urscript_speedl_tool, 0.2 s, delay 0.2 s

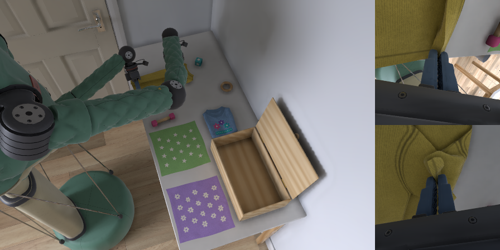R -73 1312 1126, 11 95 -30, 77 -27 -58, 5. L -271 1335 1003, 24 80 -55, 32 -60 -73, 3. Base. Camera 2155, -1 86 51, 100 1 0

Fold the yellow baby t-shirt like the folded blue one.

speedl(in_tool([0.008, -0.017, 0.018, -0.04, 0.01, -0.15]), a=5) # right
rq_move(240) # right
speedl(in_tool([0.001, -0.006, 0.004, -0.03, -0.02, 0.01]), a=5) # left
rq_move(244) # left
set_base([0.000, 0.000, 0.00])
